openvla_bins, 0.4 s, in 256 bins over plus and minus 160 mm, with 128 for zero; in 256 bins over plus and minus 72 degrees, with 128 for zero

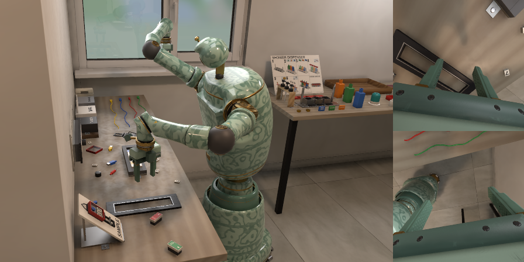R -185 -388 2098, -5 92 40, -29 -40 87, 110. L -194 167 1368, -7 91 40, 73 -23 64, 59. Base. Camera 789, 5 -92 -40

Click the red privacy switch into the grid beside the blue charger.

128 128 128 128 128 128 255 155 161 56 129 114 122 136 128 128 128
